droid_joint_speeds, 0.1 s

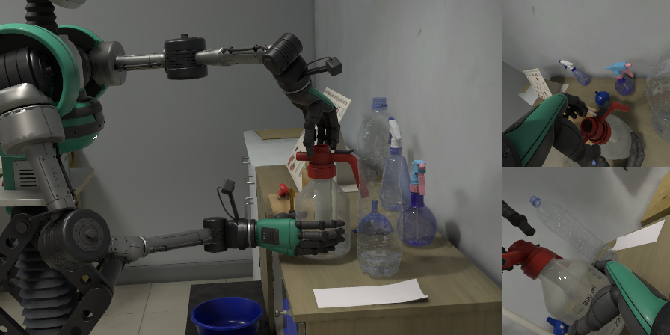R joints 16 19 -49 86 106 52 10, 565 -74 932, 87 50 0, 50 -87 1, 96, tips 14 -12 123, 21 111 121, 4 110 122, -13 110 121, -28 105 101. L joints 94 -13 -88 46 55 -102 104, 571 -74 1088, 0 -1 -100, -65 -76 1, 66, tips 15 -7 124, 21 -87 125, 4 -88 125, -13 -88 122, -28 -90 109. Torso joints 340. Base. Camera 363 -1371 1331, 5 98 -21, 100 -6 -5

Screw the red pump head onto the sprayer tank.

[0.00, 0.00, 0.00, 0.00, 0.00, 0.00, 0.00, 0.04, 0.000, 0.000, 0.000, 0.000, 0.000, 0.000, 0.000, 0.000, 0.000, 0.000, 0.000, 0.000, 0.000, 0.000, 0.000, -0.10, 0.01, -0.03, 0.05, -0.05, 0.04, 0.07, 0.32, 0.000, 0.000, 0.000, 0.000, 0.000, 0.000, 0.000, 0.000, 0.000, 0.000, 0.000, 0.000, 0.000, 0.000, 0.000, 0.000, 0.000, 0.000, 0.00]
